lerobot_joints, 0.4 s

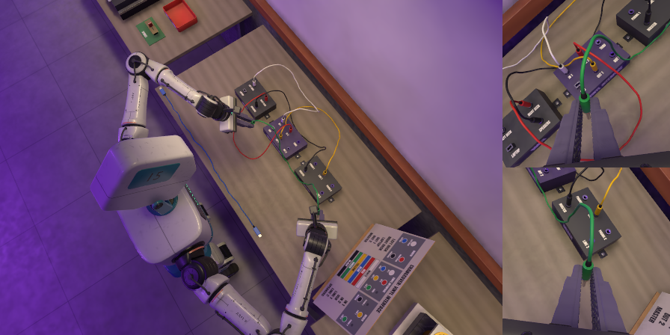R joints 113 74 -105 114 99 -62 -14, 494 -274 215, 40 34 -85, 78 -62 12, 13. L joints 109 57 -99 128 75 -70 40, 481 173 216, 52 -16 -84, -52 -83 -17, 12. Torso joints 403. Base. Camera 237 -371 1459, 11 29 -95, 84 -53 -6
{"right_j1.pos": 112.6, "right_j2.pos": 74.3, "right_j3.pos": -104.8, "right_j4.pos": 113.9, "right_j5.pos": 99.1, "right_j6.pos": -62.4, "right_j7.pos": -14.3, "right_grip.pos": 10, "left_j1.pos": 108.5, "left_j2.pos": 56.8, "left_j3.pos": -98.7, "left_j4.pos": 127.8, "left_j5.pos": 74.7, "left_j6.pos": -70.5, "left_j7.pos": 40.3, "left_grip.pos": 10, "t1.pos": 402.7, "forward.pos": 0.0, "left.pos": 0.0, "turn_left.pos": 0.0}

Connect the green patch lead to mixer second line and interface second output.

{"right_j1.pos": 104.2, "right_j2.pos": 69.8, "right_j3.pos": -106.0, "right_j4.pos": 109.5, "right_j5.pos": 97.0, "right_j6.pos": -42.1, "right_j7.pos": -8.8, "right_grip.pos": 0, "left_j1.pos": 100.0, "left_j2.pos": 43.9, "left_j3.pos": -100.1, "left_j4.pos": 121.7, "left_j5.pos": 53.4, "left_j6.pos": -63.4, "left_j7.pos": 64.4, "left_grip.pos": 0, "t1.pos": 403.1, "forward.pos": 0.1, "left.pos": 0.0, "turn_left.pos": 0.0}
